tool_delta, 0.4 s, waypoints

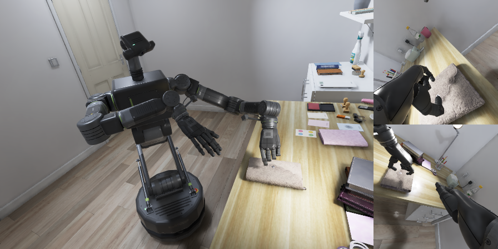R -10 454 637, 8 100 -5, 66 -9 -75, 28, tips 56 104 74, 26 140 101, 4 153 102, -18 145 97, -39 121 88. L 258 568 644, 8 99 -14, 41 10 91, 28, tips 16 -18 108, 16 -78 114, 6 -44 74, -10 -40 66, -21 -39 59. Camera 634, -7 47 88, 99 15 0

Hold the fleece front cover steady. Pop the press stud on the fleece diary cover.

R577504568494503474500t499500500i500503496m500500500r500499500l499502497 L489506505506507499502t499502499i501500493m500500500r500500500l500500501
